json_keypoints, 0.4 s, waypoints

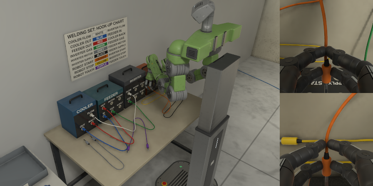R 493 -272 61, 0 0 -100, 0 100 0, 0, tips 18 -7 147, 18 9 147, -18 12 144, -18 -13 144. L 458 -35 181, -1 1 -100, 0 100 1, 0, tips 19 4 146, 18 -6 147, -18 -12 145, -18 13 146. Base. Camera -626 1322 1227, 56 -63 -53, -74 -67 1
{"right": {"points": [493.6, -272.0, 181.4, 493.2, -281.7, 61.4, 493.2, -261.7, 61.4], "thumb": [18.3, -7.2, 147.3], "index": [18.4, 8.8, 146.8], "middle": [-18.4, 12.0, 143.7], "ring": [-18.4, -12.5, 144.1]}, "left": {"points": [459.0, -36.5, 300.8, 458.3, -25.2, 180.9, 458.3, -45.2, 180.7], "thumb": [19.3, 3.5, 145.6], "index": [18.4, -6.1, 146.8], "middle": [-18.4, -11.7, 145.4], "ring": [-18.4, 13.0, 145.6]}, "base": [0.0, 0.0, 0.000]}

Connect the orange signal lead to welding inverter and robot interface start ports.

{"right": {"points": [493.3, -271.7, 182.0, 493.3, -281.5, 62.0, 493.3, -261.5, 62.0], "thumb": [18.2, 22.7, 128.4], "index": [18.4, -32.2, 117.5], "middle": [-18.4, -20.2, 124.6], "ring": [-18.4, 20.2, 124.6]}, "left": {"points": [478.6, -77.8, 186.5, 478.5, -67.7, 66.5, 478.5, -87.7, 66.5], "thumb": [18.2, -22.7, 128.3], "index": [18.4, 33.6, 116.7], "middle": [-18.4, 25.9, 120.9], "ring": [-18.4, -25.1, 121.0]}, "base": [0.2, -0.1, 0.000]}
